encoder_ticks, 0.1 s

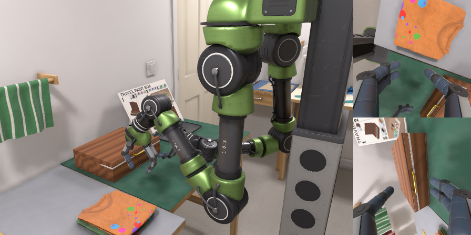R joints -49 -17 114 -103 -51 -84, 488 -18 125, 90 1 -44, -44 5 -90, 75, tips 0 -47 145, 12 45 147, -12 45 147. L joints -6 -7 146 -13 -101 -166, 395 216 162, 0 0 -100, 96 26 0, 49, tips 0 34 145, 12 -32 146, -12 -33 147. Torso joints 585. Base. Camera -173 839 640, 52 -78 -34, -84 -55 -2
1485,1853,3341,877,1470,1094,75,0,-47,145,12,45,147,-12,45,147,1985,1971,3709,1895,904,155,49,0,34,145,12,-32,146,-12,-33,147,585,0,0,2048

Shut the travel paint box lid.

1501,1817,3439,1003,1483,975,75,0,-47,146,12,45,147,-12,46,147,1985,1971,3709,1895,904,155,50,0,35,145,12,-32,146,-12,-33,147,585,0,0,2048
